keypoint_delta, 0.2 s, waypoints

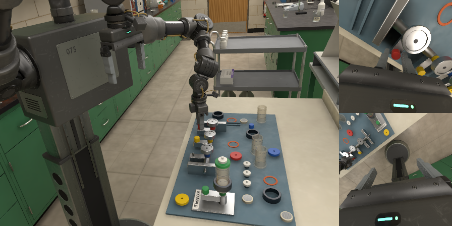R -136 241 723, 0 100 0, -55 0 -83, 110. L 86 665 1128, 0 100 0, 20 0 -98, 34. Camera 738, -4 46 89, 100 9 0

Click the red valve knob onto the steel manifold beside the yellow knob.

R500500500 L499498500500499500500499500
